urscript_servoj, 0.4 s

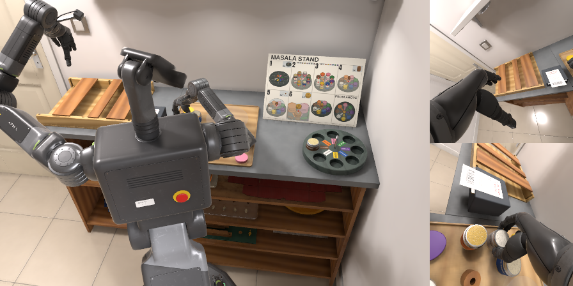R joints 45 18 -29 77 43 -73 -14, 589 -128 45, 0 0 -100, 78 62 0, 42, tips 15 19 124, 24 76 125, 6 77 125, -10 40 63, -21 40 57. L joints 112 45 -65 90 79 -102 41, 494 244 465, 0 0 -100, -100 2 0, 96, tips 15 12 123, 21 -106 124, 4 -106 125, -13 -107 122, -28 -104 102. Torso joints 342. Base. Camera -759 -54 1053, 74 -12 -66, -20 -98 -5
servoj([0.7769, 0.3101, -0.5136, 1.3433, 0.7526, -1.2763, -0.2494]) # right
rq_move(142) # right
set_thumb([0.015, 0.019, 0.124]) # right
set_index([0.024, 0.076, 0.125]) # right
set_middle([0.006, 0.077, 0.125]) # right
set_ring([-0.010, 0.040, 0.063]) # right
set_little([-0.021, 0.040, 0.057]) # right
servoj([1.9484, 0.7848, -1.1379, 1.5765, 1.3762, -1.7867, 0.7120]) # left
rq_move(0) # left
set_thumb([0.015, 0.012, 0.123]) # left
set_index([0.021, -0.106, 0.124]) # left
set_middle([0.004, -0.106, 0.125]) # left
set_ring([-0.013, -0.107, 0.122]) # left
set_little([-0.028, -0.104, 0.102]) # left
set_torso([0.342])
set_base([0.000, 0.000, 0.0000])

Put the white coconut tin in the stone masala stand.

servoj([0.8218, 0.3206, -0.5026, 1.3927, 0.7680, -1.3559, -0.2142]) # right
rq_move(180) # right
set_thumb([0.016, 0.031, 0.122]) # right
set_index([0.024, 0.069, 0.124]) # right
set_middle([0.007, 0.070, 0.124]) # right
set_ring([-0.010, 0.040, 0.058]) # right
set_little([-0.021, 0.040, 0.053]) # right
